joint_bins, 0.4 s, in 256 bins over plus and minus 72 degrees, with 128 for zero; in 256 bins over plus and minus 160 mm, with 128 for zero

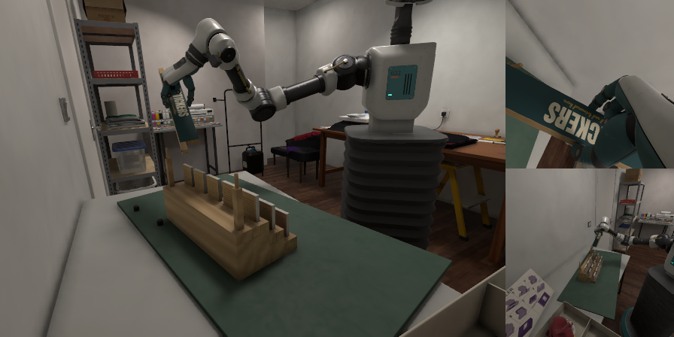R joints 38 63 87 14 -109 14, 351 -692 355, -39 -29 -87, 63 -78 -2, 32, tips 15 15 124, 15 79 125, 7 45 63, -10 42 56, -22 41 51. Torso joints 395. Base. Camera 1102 -246 387, -92 -26 -29, -26 96 -4

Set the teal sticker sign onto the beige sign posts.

130 120 131 124 130 98 46 128 128 128 128 128 128 128 128 128 128 128 128 128 128 128 128 128 128 128
